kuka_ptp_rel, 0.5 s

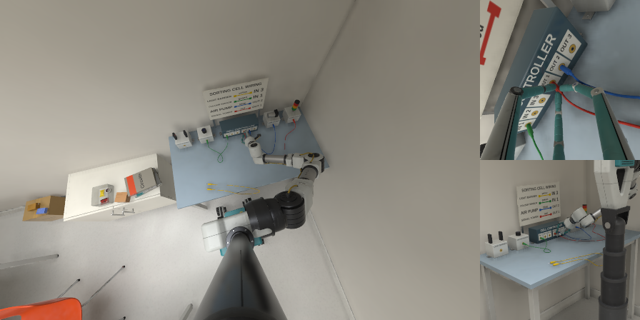R joints 42 50 -89 98 -11 -48 -83, 652 -237 41, 77 -1 -63, -63 0 -77, 9, tips 0 -16 200, 8 1 198, -8 1 198. Torso joints 479. Base. Camera 30 -24 1178, 35 -9 -93, -27 -96 0

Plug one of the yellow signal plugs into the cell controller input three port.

GRIP(23.5)
SET_thumb({thumb_x 0.0, thumb_y -1.0, thumb_z 0.4})
SET_index({index_x 0.3, index_y -1.1, index_z -0.1})
SET_middle({middle_x -0.3, middle_y -0.8, middle_z -0.1})
